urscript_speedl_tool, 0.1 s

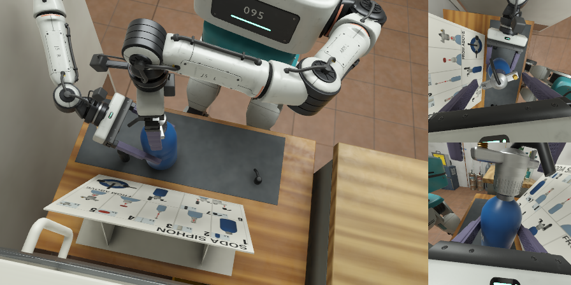R -59 826 332, 89 37 -27, -29 0 -96, 92. L -68 683 336, 0 100 0, -7 0 100, 128. Base. Camera 931, 9 92 38, 100 -10 0

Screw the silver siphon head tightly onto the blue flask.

speedl(in_tool([0.000, 0.000, 0.000, 0.00, 0.00, 0.00]), a=5) # right
rq_move(82) # right
speedl(in_tool([-0.001, -0.005, -0.007, 0.00, 0.00, -0.25]), a=5) # left
rq_move(0) # left
set_base([0.000, 0.000, 0.00])
